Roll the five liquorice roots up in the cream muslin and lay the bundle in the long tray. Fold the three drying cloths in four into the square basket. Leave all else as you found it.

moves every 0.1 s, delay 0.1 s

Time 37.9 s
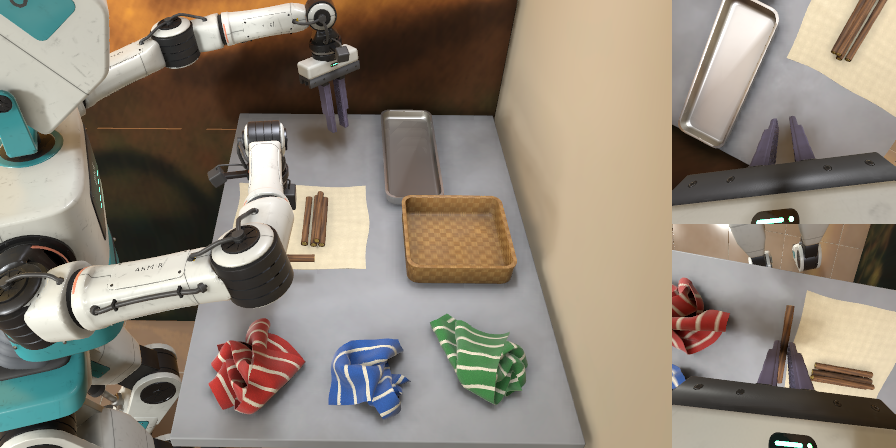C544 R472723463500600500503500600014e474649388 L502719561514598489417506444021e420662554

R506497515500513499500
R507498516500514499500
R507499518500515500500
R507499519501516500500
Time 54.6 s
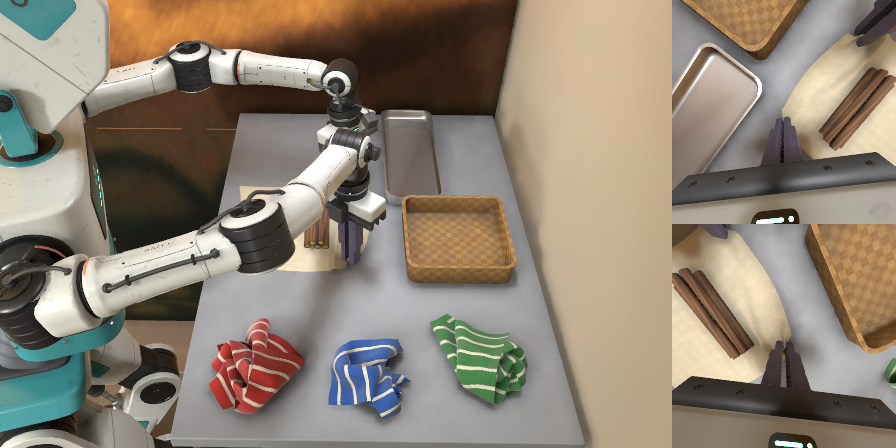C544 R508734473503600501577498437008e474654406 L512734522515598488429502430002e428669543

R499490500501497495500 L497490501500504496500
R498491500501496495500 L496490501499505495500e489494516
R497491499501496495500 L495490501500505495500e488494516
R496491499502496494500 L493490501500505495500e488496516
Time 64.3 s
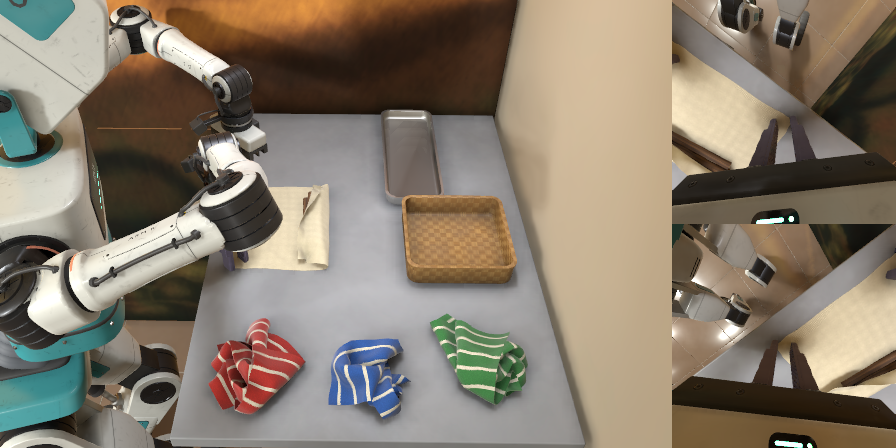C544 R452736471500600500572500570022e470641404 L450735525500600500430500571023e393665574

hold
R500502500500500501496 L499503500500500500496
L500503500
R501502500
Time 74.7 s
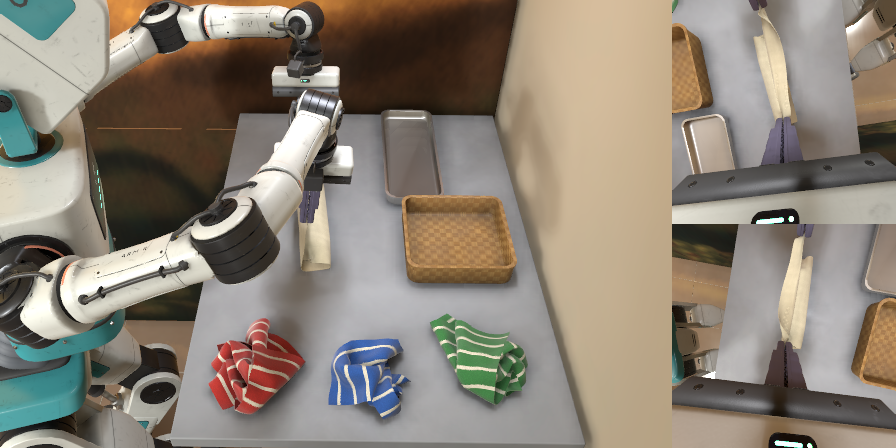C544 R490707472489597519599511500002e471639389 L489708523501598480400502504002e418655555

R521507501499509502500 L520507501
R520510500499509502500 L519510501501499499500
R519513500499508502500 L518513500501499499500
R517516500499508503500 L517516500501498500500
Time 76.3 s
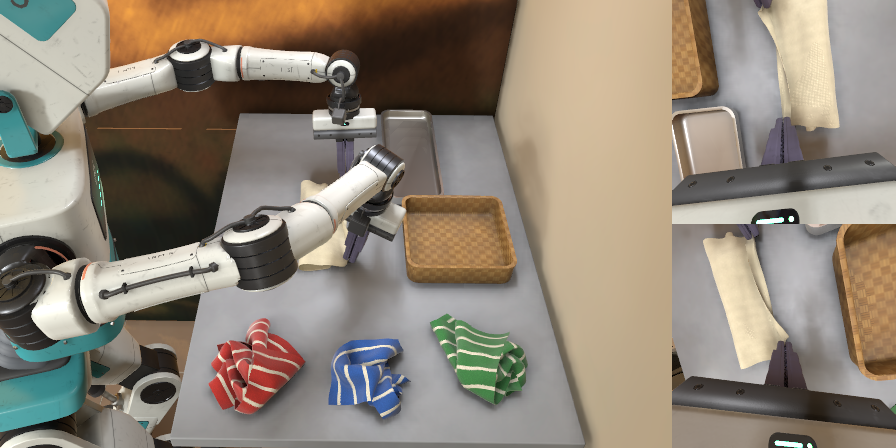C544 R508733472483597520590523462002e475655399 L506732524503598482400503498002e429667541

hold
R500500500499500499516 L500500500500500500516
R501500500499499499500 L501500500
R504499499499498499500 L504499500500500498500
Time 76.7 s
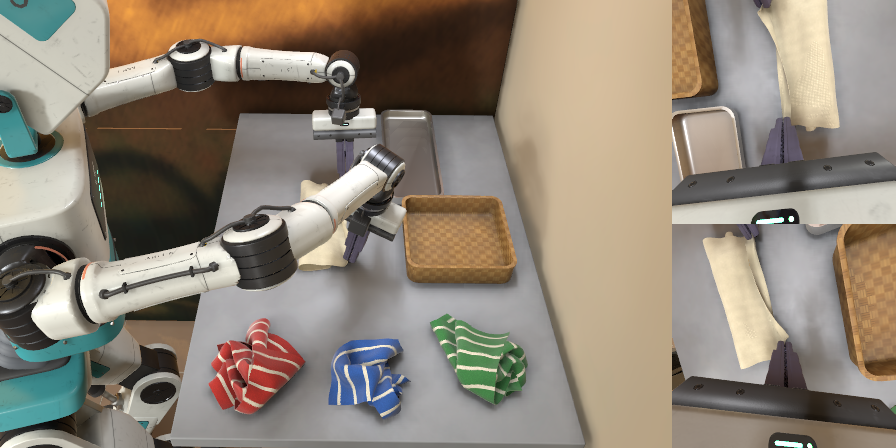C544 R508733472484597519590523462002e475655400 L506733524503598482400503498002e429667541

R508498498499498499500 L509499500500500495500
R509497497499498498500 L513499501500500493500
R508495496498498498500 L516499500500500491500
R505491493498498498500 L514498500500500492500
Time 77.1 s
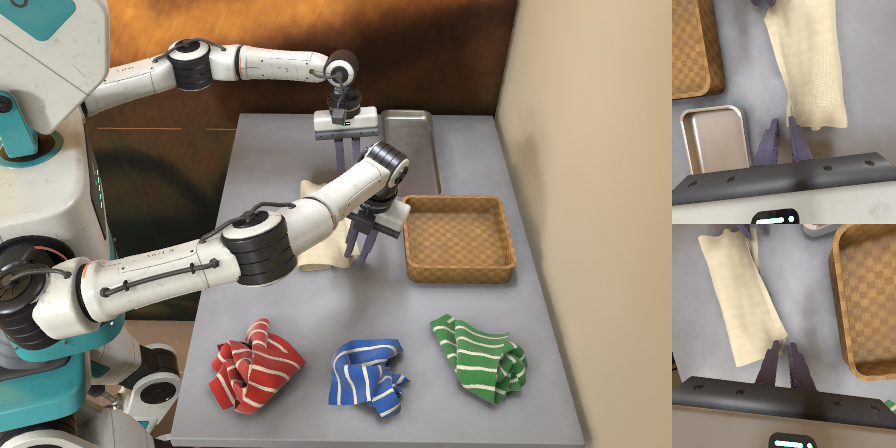C544 R510732471485597517591520465018e475655401 L510732524510598482400509498018e428667542

R501487492498498498500 L510497501500499494500
R499482489498498497500 L505493500
R497479486498497497500 L500487499501500499500
R496479482498497498500 L496482499
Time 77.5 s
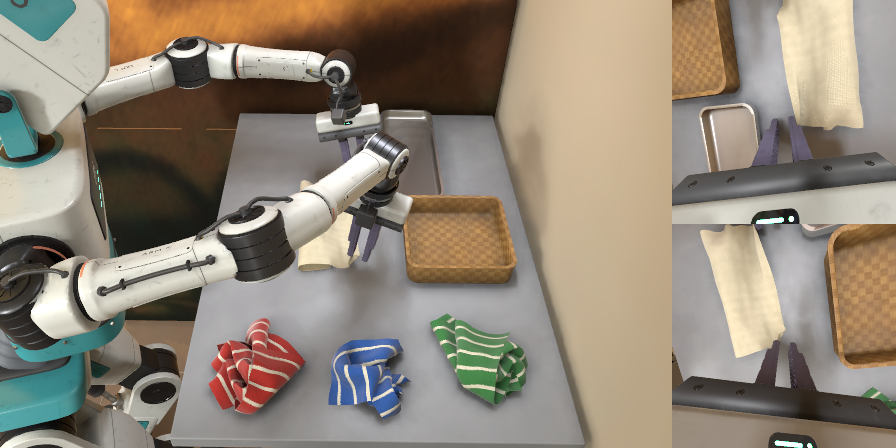C544 R511726468488598514593516467018e474651400 L514731524518597483402518497018e427667544

R495480481498498498500 L494480499501500501500
R494483480498498498500 L493482499501500502500
R493486478498497498522 L492487498500500502540
R493487476498497499500 L492493497500500502540
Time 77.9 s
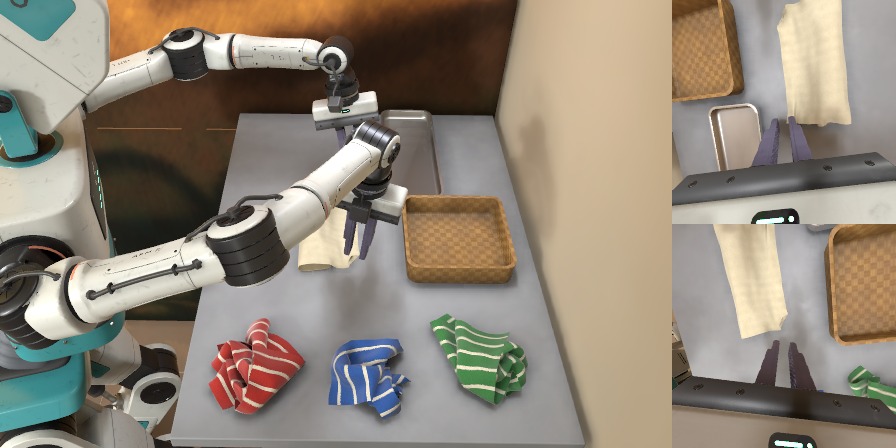C544 R509717460491599511595511471018e473644391 L512723524517597484401517498018e426663545

R493487475498497499500 L491498495501500503540
R493488474498498498500 L491500493502500503540
R493488474497498498500 L490500491502500503540
R492488474497497498500e492489479 L488500489502499503540
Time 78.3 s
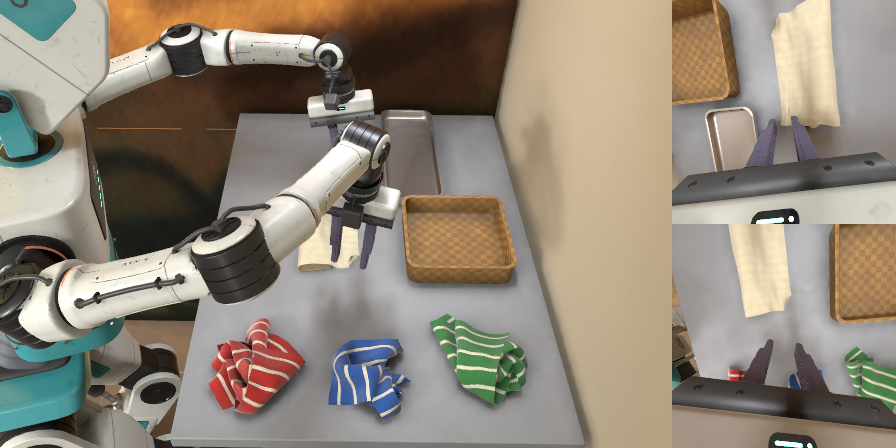C544 R506712449494600508596508474040e470639380 L508721522514598486401514498038e425661546

R492489475498497499500e491489479 L488501487502500503527
R492489475498498499500 L487500486503500503500
R493490476498498499500 L487500485503500503500
R493491477498498499500 L487500484503500503500e499492498
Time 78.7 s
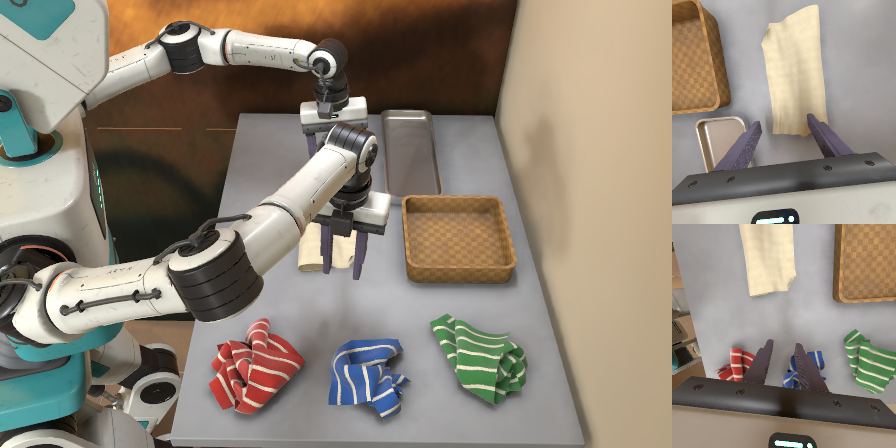C544 R503707438497600504597504478040e466635371 L503721516510599489400509498085e425660547

R494492479498499499500 L487500483503500503500
R494492481498499499500 L487500483503500503500
R494493483498498499500 L487501483502500503500
R496494486 L488500484502500503500
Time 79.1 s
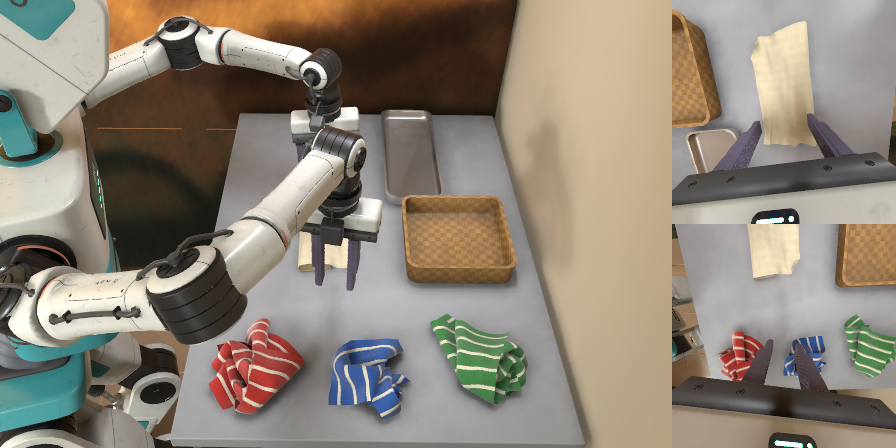C544 R500703428499600502598501480040e463634362 L497721509506600494400505498085e425657545

R497495489499499499500 L489500485502500503500
R498498494 L490500486502500502500
L491500488502500502500
R500500500 L493500490502500502500
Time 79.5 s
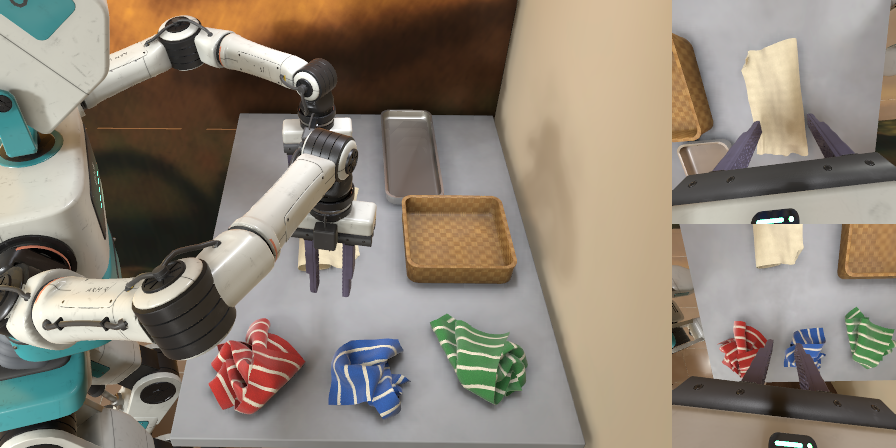C544 R498701424500600500598500482040e461633358 L492721502502600498400502498085e426656543

L494500492
L496500496501500501500
hold
hold
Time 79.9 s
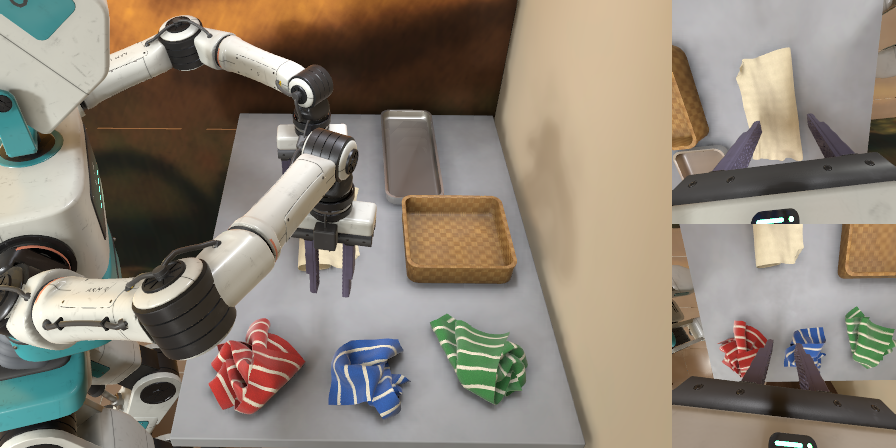C544 R498701424500600500598500482040e461633358 L489721499500600500400500498085e427655541

L500506500
L500511499
L500515500
L499517500
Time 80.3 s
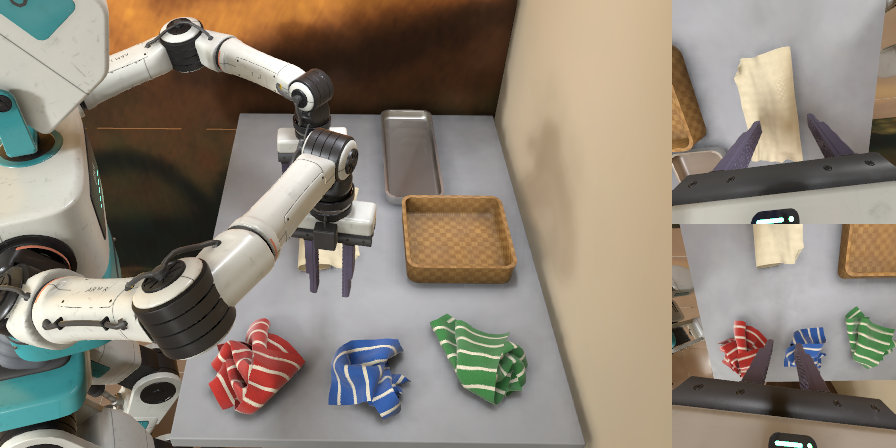C544 R498701424500600500598500482040e461633358 L489723499500600500400500498085e428656541

L499517500
L500515500
L500513500
L500511500
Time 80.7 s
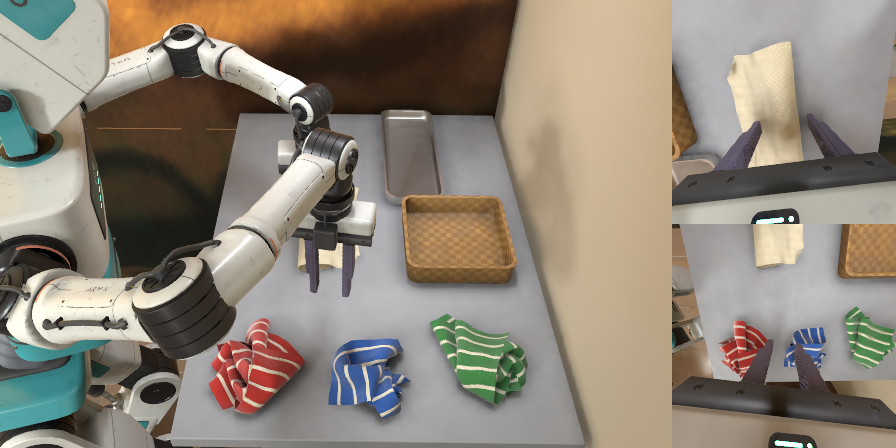C544 R498701424500600500598500482040e461633358 L489730499500600500400500498085e428660542

L500509500
L500507500
L500504500
hold
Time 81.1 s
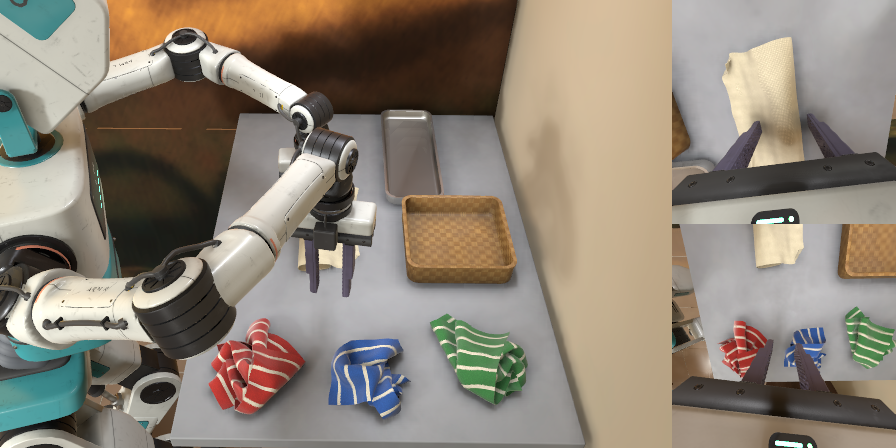C544 R498701424500600500598500482040e461633358 L489735499500600500400500498085e428662542

hold
L500500500500500500496
hold
hold
L500500500500500500496
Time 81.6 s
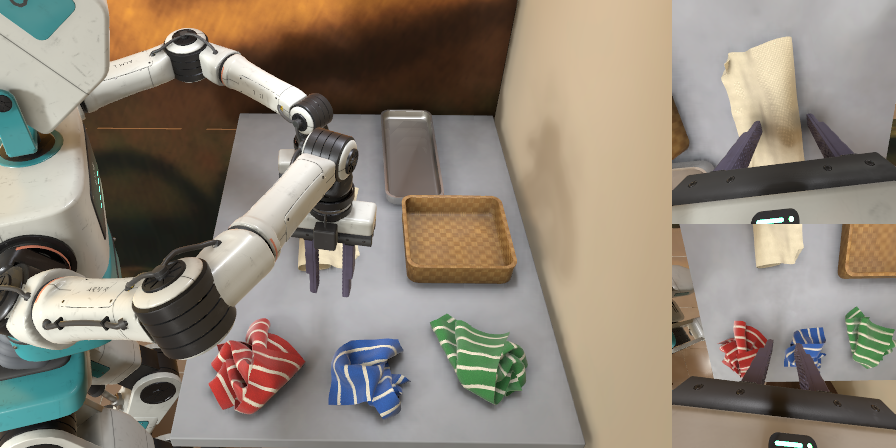C544 R498701424500600500598500482040e461633358 L489735499500600500400500498081e428662542

hold
L500500500500500500496
hold
hold
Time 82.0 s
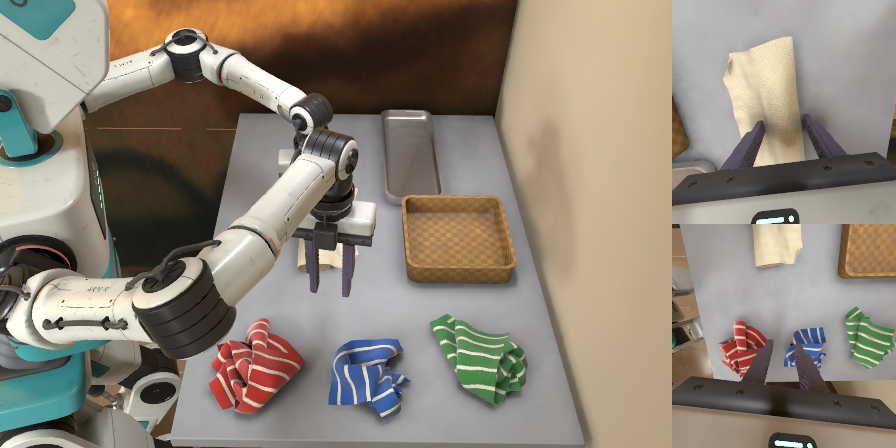C544 R498701424500600500598500482040e461633358 L489735499500600500400500498073e428662542

L500500500500500500496
hold
L500500500500500500496
hold
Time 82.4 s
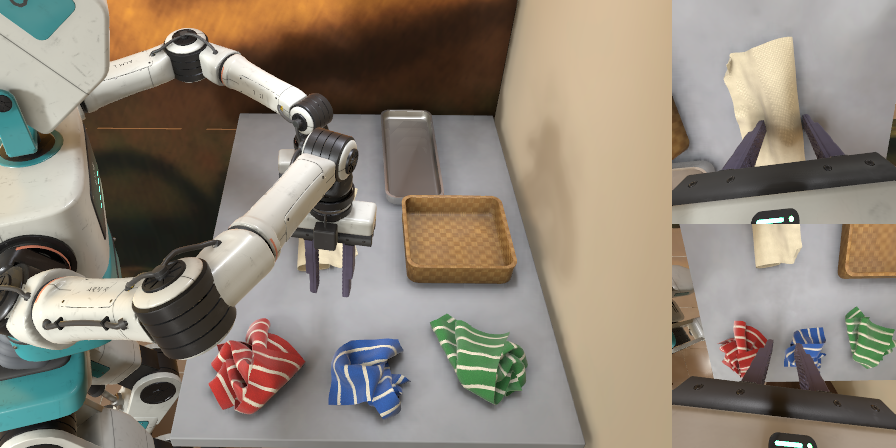C544 R498701424500600500598500482040e461633358 L489735499500600500400500498069e428662542

L500500500500500500497
hold
hold
hold
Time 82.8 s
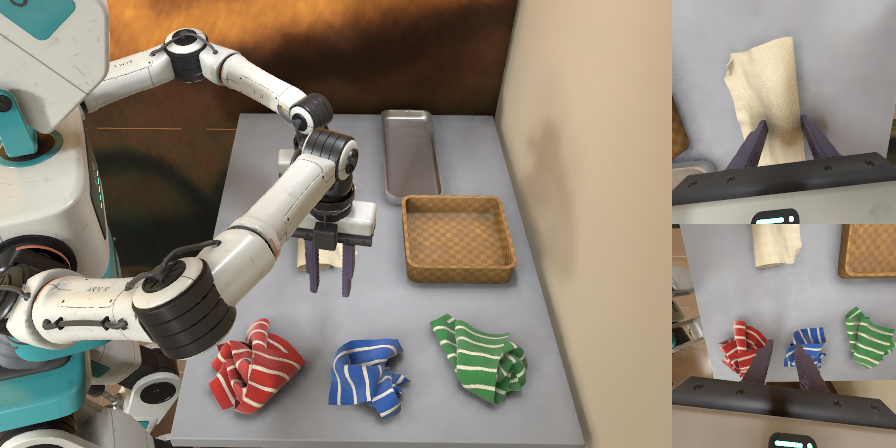C544 R498701424500600500598500482040e461633358 L489735499500600500400500498062e428662542

L500500500500500500496
hold
L500500500500500500496
hold
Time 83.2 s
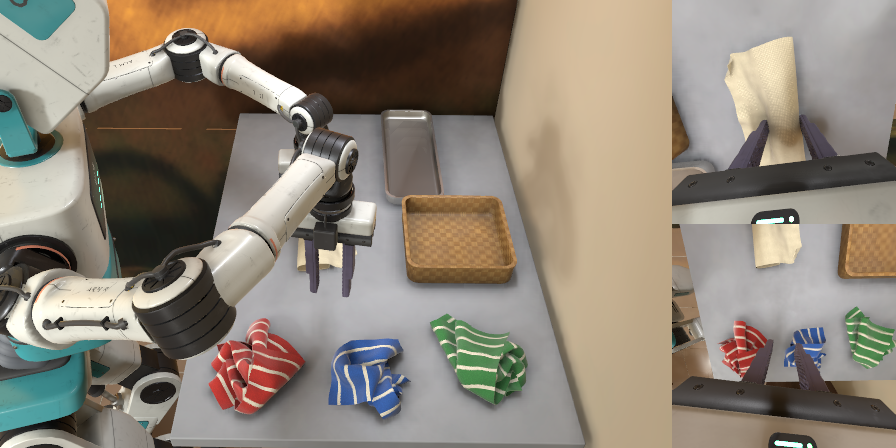C544 R498701424500600500598500482040e461633358 L489735499500600500400500498058e428662542

L500500500500500500497
hold
hold
hold
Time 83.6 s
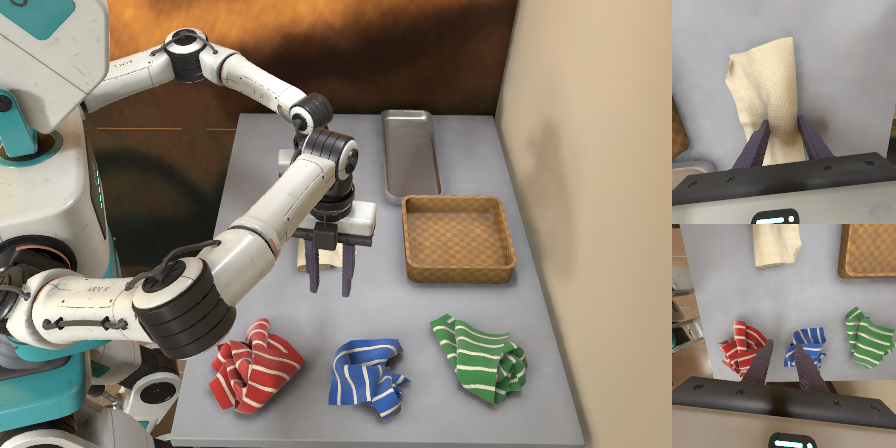C544 R498701424500600500598500482040e461633358 L489735499500600500400500498051e428662542

L500500500500500500496
hold
L500500500500500500496
hold
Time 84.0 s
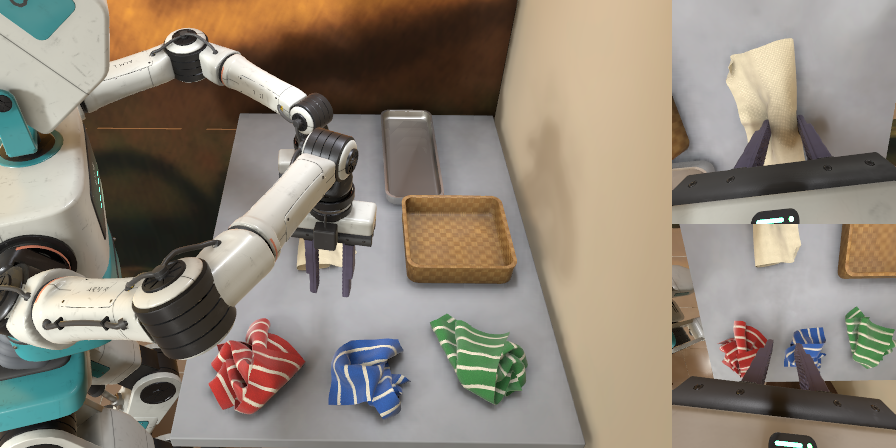C544 R498701424500600500598500482040e461633358 L489735499500600500400500498045e428662542

L500500500500500500496
hold
hold
hold
L500500500500500500496
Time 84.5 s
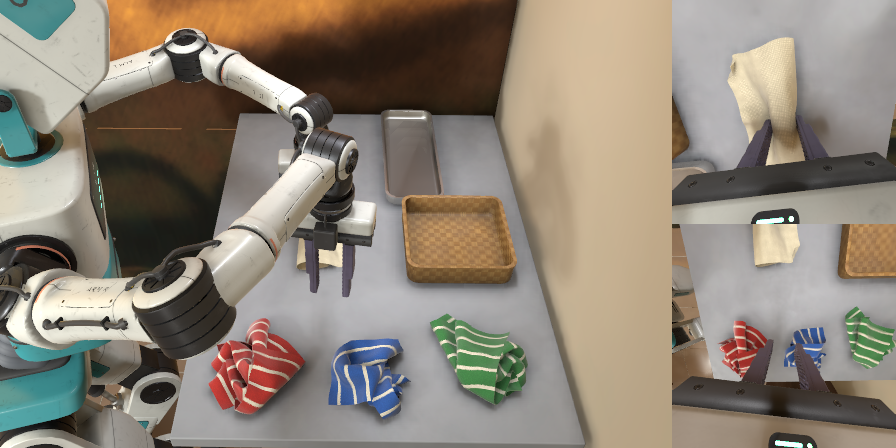C544 R498701424500600500598500482040e461633358 L489735499500600500400500498043e428662542

hold
L500500500500500500506
hold
L500501500500500500506
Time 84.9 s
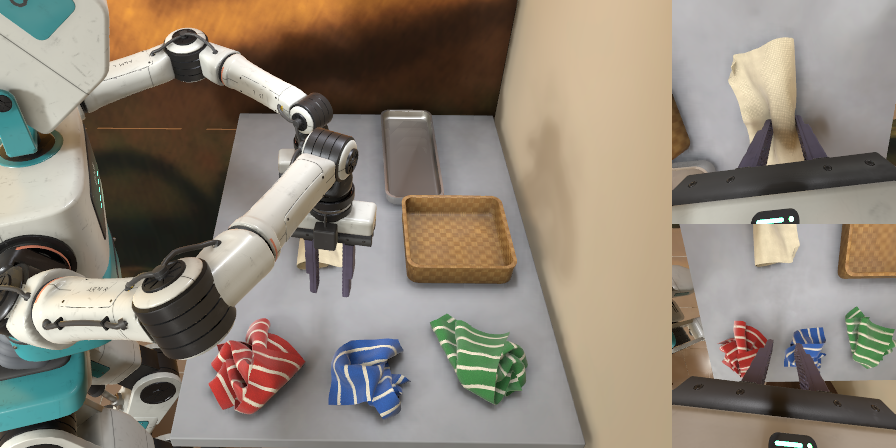C544 R498701424500600500598500482040e461633358 L489735499500600500400500498039e428662542

hold
L500501500500500500496
hold
L500501500500500500496
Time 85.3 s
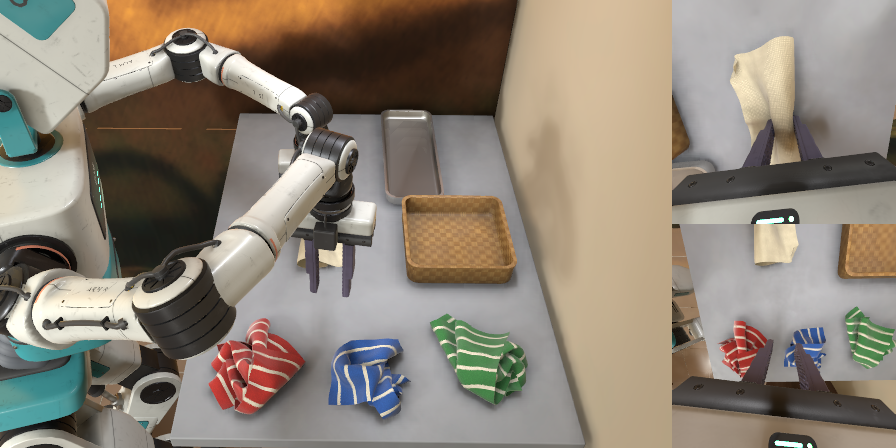C544 R498701424500600500598500482040e461633358 L489735499500600500400500498034e428662542

hold
hold
hold
L500501500500500500496
L500499501
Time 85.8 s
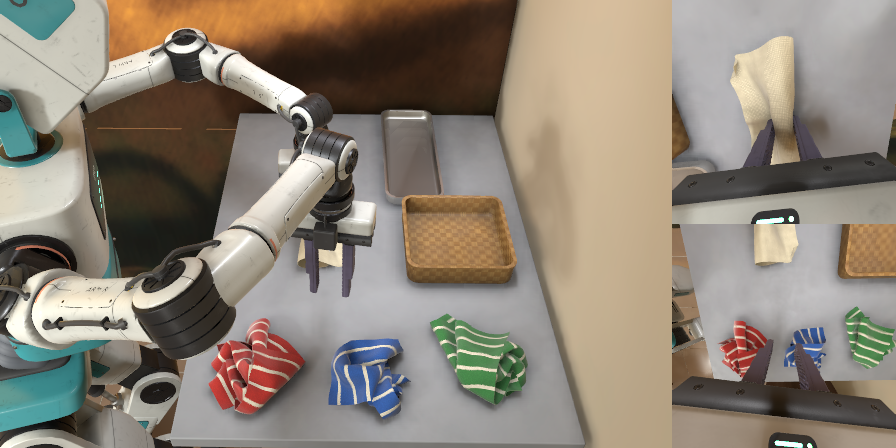C544 R498701424500600500598500482040e461633358 L489735499500600500400500498032e428662542

L500496501500500499500
L501493501500500498506
L501491501500500498506
L501489502500500498506
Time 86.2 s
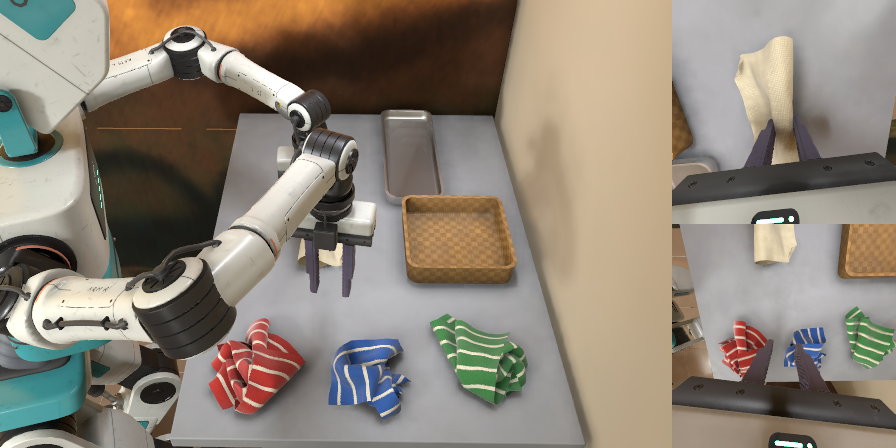C544 R498701424500600500598500482040e461633358 L489733499502600500400502498030e427661543

L502489505500500498500
L503490508500500498500
L503490512500500498500
L503489515500500497500
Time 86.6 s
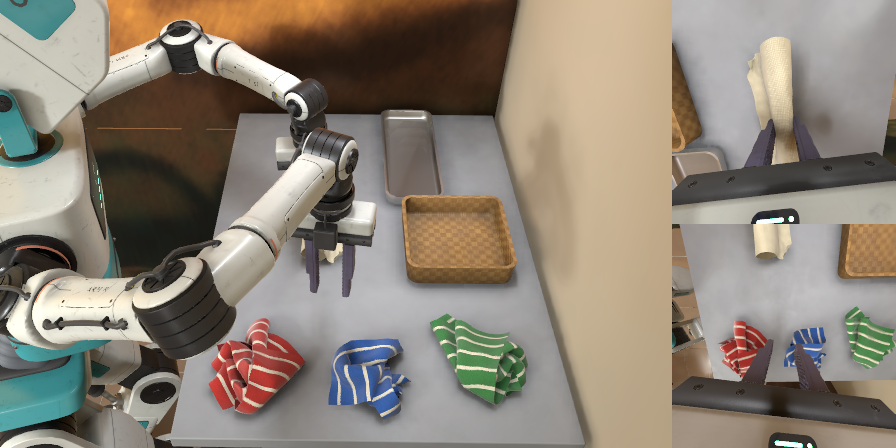C544 R498701424500600500598500482040e461633358 L490728503505600500400505498030e425658546

L503489517500500497500
L504489519500500498500
L504489521500500498500
L504490522500500498500
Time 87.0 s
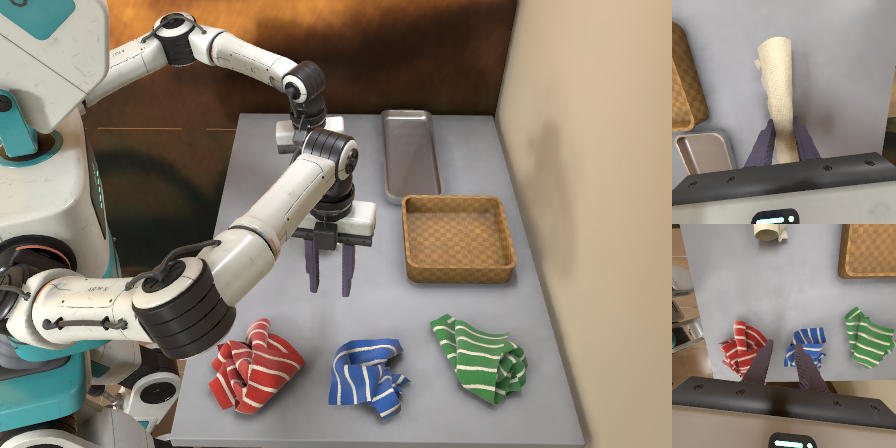C544 R498701424500600500598500482040e461633358 L492724510509600500400509498030e423657549

L504490521500500498500
L504491520500499498500
L503492518500500498500
L503493516500500498500
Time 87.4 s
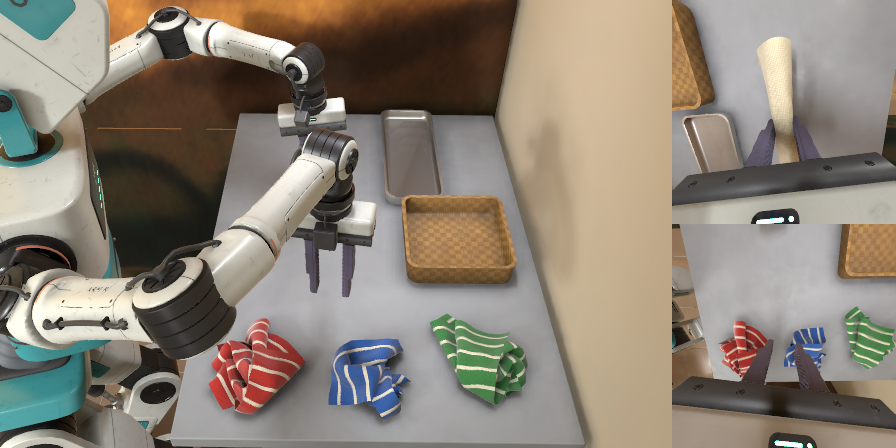C544 R498701424500600500598500482040e461633358 L493720519512599500401512497030e419656553

L502494513
L502496508500500499500
L501498503
hold
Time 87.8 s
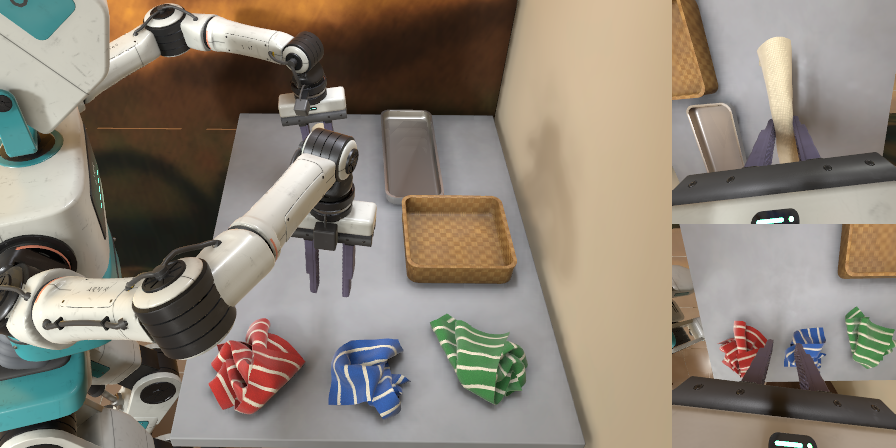C544 R498701424500600500598500482040e461633358 L494717524514599499401514498030e417656555

hold
hold
hold
hold
